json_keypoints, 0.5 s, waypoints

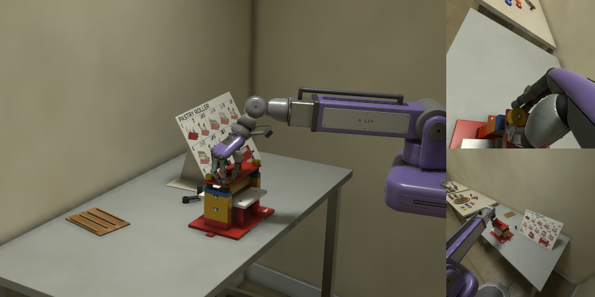R 606 262 1040, 0 0 -100, 59 81 0, 22, tips 15 27 122, 24 64 123, 6 66 123, -8 31 78, -18 32 70. Base. Camera -27 2099 1800, 31 -89 -32, -94 -34 1
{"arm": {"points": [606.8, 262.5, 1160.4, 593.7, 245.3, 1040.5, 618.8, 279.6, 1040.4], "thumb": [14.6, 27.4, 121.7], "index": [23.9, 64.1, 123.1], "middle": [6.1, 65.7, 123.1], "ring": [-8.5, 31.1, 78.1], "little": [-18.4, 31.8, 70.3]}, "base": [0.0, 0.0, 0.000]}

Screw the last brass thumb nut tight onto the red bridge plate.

{"arm": {"points": [606.2, 263.1, 1160.1, 595.3, 260.9, 1040.2, 616.8, 264.4, 1040.1], "thumb": [19.4, 59.1, 108.9], "index": [21.5, 48.2, 118.5], "middle": [5.5, 49.8, 115.8], "ring": [-8.3, 29.5, 71.6], "little": [-16.4, 30.4, 63.5]}}
